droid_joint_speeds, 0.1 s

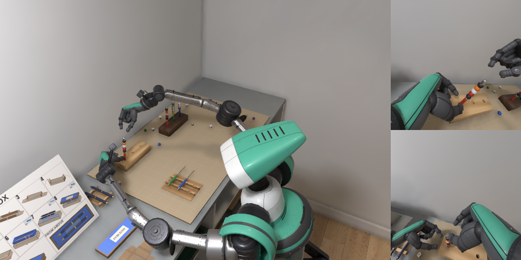R joints 132 34 -96 60 104 -58 50, 743 -138 210, 11 58 -81, 98 -18 0, 10, tips 15 29 124, 15 65 125, 6 43 74, -10 40 66, -22 39 59. L joints 100 13 -63 48 105 -46 31, 747 -68 98, -15 -85 -50, -98 17 0, 11, tips 15 -28 124, 15 -65 125, 6 -43 74, -9 -40 66, -22 -39 60. Torso joints 123. Base. Camera 10 905 1092, 29 -76 -58, -93 -36 1

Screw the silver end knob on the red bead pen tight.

[0.01, -0.01, -0.01, 0.01, -0.01, 0.00, 0.02, 0.89, 0.000, 0.000, 0.000, 0.000, 0.000, 0.000, 0.000, 0.000, 0.000, 0.000, 0.000, 0.000, 0.000, 0.000, 0.000, -0.02, -0.22, 0.01, -0.20, -0.05, 0.08, -0.05, 0.88, 0.000, 0.000, 0.000, 0.000, 0.000, 0.000, 0.000, 0.000, 0.000, 0.000, 0.000, 0.000, 0.000, 0.000, 0.000, 0.000, 0.000, 0.000, 0.00]
